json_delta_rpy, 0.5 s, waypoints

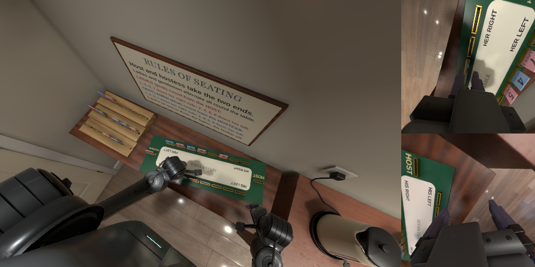R 252 -204 935, 0 0 -100, -69 -73 0, 94. L 235 164 891, 0 0 -100, 95 32 0, 20. Base. Camera 207 31 1672, 31 20 -93, 55 -84 0

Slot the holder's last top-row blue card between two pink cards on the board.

{"right": {"position": {"x": -0.1, "y": -0.1, "z": 0.1}}, "left": {"position": {"x": 16.7, "y": 89.6, "z": 54.9}, "rotation": {"roll": 0.2, "pitch": 0.1, "yaw": -1.8}}}
